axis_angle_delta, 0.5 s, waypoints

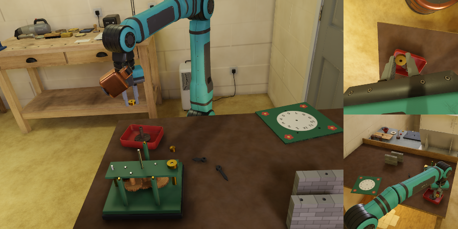R 535 -182 1016, 0 0 -100, -47 88 0, 25. Base. Camera 1335 164 1453, -83 -21 -51, -19 98 -10

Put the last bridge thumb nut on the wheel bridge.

position: 13.1 1.9 3.5; rotation: 0.00 0.01 1.00 55.1; gripper: 0.0
base: 0.0 0.0 0.0
